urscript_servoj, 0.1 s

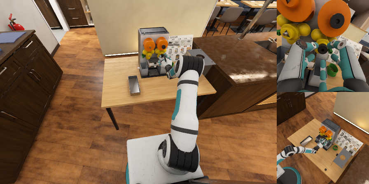R joints 20 53 88 -25 -53 136, 869 -200 234, 100 0 -1, -1 -86 -51, 52, tips 0 -34 147, 32 -11 146, 20 27 146, -20 28 147, -33 -11 147. Torso joints 603. Base. Head -9 52. Camera 18 174 823, 61 -9 -78, -15 -99 0
servoj([0.3439, 0.9327, 1.5305, -0.4325, -0.9275, 2.3729])
rq_move(171)
set_thumb([0.000, -0.034, 0.147])
set_index([0.032, -0.011, 0.146])
set_middle([0.020, 0.027, 0.146])
set_ring([-0.020, 0.028, 0.147])
set_little([-0.033, -0.011, 0.147])
set_torso([0.603])
set_base([0.000, 0.000, 0.0000])
set_head([-0.1498, 0.8996])

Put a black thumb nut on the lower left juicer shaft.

servoj([0.3574, 0.8496, 1.6468, -0.4358, -0.8834, 2.2775])
set_thumb([0.000, -0.034, 0.146])
set_index([0.032, -0.011, 0.147])
set_middle([0.020, 0.027, 0.147])
set_base([0.000, 0.000, 0.0001])
